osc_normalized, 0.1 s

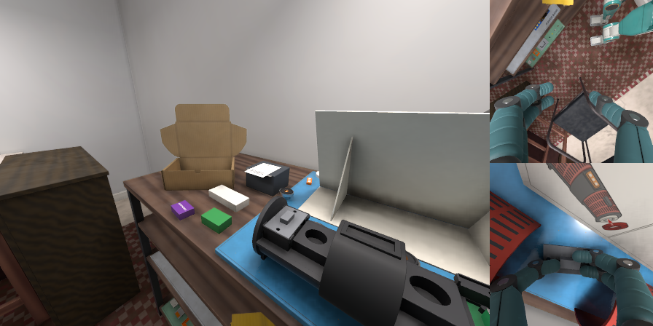R 467 -610 815, -1 1 -100, 25 97 1, 21, tips 0 -24 130, 12 9 131, -12 19 130. L 359 260 984, 0 0 -100, -99 15 0, 53, tips 0 36 146, 12 -35 146, -12 -34 147. Base. Head -9 19. Camera 200 -15 1083, 93 -15 -32, -16 -99 0

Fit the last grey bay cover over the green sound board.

[0.003, -0.001, 0.002, 0.000, 0.000, 0.000, 0.95, 0.000, 0.000, 0.000, 0.000, -0.008, -0.005, 0.000, 0.000, 0.000, 0.000, 0.000, 0.000, 0.000, 0.000, 0.000, 0.16, 0.000, 0.000, 0.000, 0.000, 0.000, 0.000, 0.000, 0.000, 0.000, 0.000, 0.000, 0.000, 0.000, 0.000]
